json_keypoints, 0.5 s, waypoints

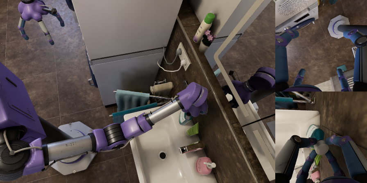R 821 -422 1063, 32 -10 -94, 43 -87 24, 42, tips 0 -30 179, 31 0 179, 0 32 180, -31 0 179. L 330 353 1204, -2 -4 -100, 1 -100 4, 177, tips 0 99 179, 98 0 179, 0 -98 179, -98 0 179. Camera 333 -483 1958, 28 31 -91, 84 -54 7
{"right": {"points": [781.9, -409.9, 1176.4, 807.3, -394.7, 1056.0, 834.1, -449.0, 1070.9], "thumb": [0.0, -30.4, 179.2], "index": [31.1, 0.0, 179.4], "middle": [0.0, 31.6, 179.5], "ring": [-30.7, 0.0, 179.4]}, "left": {"points": [331.5, 357.5, 1324.4, 330.9, 254.0, 1208.5, 328.4, 451.3, 1200.5], "thumb": [0.0, 98.5, 179.1], "index": [98.5, 0.0, 179.1], "middle": [0.0, -98.5, 179.1], "ring": [-98.5, 0.0, 179.1]}}

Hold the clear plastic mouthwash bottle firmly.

{"right": {"points": [781.6, -410.0, 1176.7, 811.9, -404.5, 1059.0, 829.0, -439.3, 1068.6], "thumb": [0.0, -1.2, 161.5], "index": [-11.2, 0.2, 150.6], "middle": [-0.1, -11.6, 150.1], "ring": [11.6, 0.0, 150.5]}, "left": {"points": [344.0, 311.2, 1215.2, 340.8, 194.5, 1127.7, 317.2, 350.9, 1077.4], "thumb": [0.0, 85.6, 179.3], "index": [77.7, 0.0, 179.2], "middle": [0.0, -77.8, 179.1], "ring": [-77.7, 0.0, 179.2]}}
